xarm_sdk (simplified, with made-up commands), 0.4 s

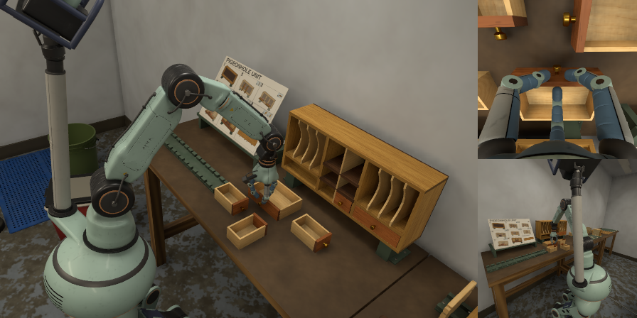R 423 -221 55, 0 0 -100, 66 75 0, 26, tips 0 -21 147, 19 11 147, -18 10 147. Base. Camera -446 -825 943, 63 53 -57, 67 -74 6
arm.set_servo_cartesian([422.8, -220.7, 55.0, 180.0, 0.2, 138.9])
arm.set_gripper_position(158)
arm.move_thumb(0.0, -21.1, 146.8)
arm.move_index(18.7, 10.7, 146.8)
arm.move_middle(-18.3, 10.3, 147.0)
base.move(0.0, 0.0, 0.0)

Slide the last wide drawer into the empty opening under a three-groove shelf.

arm.set_servo_cartesian([422.7, -220.9, 31.5, 180.0, 0.3, 138.8])
arm.set_gripper_position(157)
arm.move_thumb(0.0, -21.2, 146.8)
arm.move_index(19.1, 10.8, 147.0)
arm.move_middle(-18.4, 10.5, 146.9)
base.move(-0.1, -0.2, 0.0)
